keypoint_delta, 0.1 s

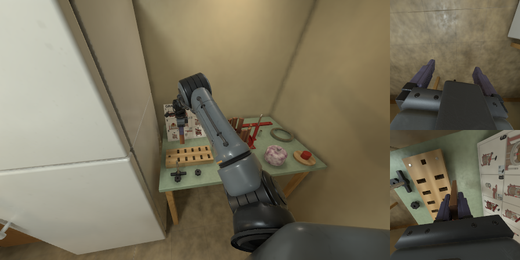R -93 552 711, -1 100 0, -12 0 99, 17. L -203 774 -231, 0 100 0, 8 0 100, 94. Base. Head -85 37. Camera 1466, 0 60 80, 100 0 0

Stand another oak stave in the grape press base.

R541468496497500516504501482 L501500500500500499500500499 B500500500 E500500
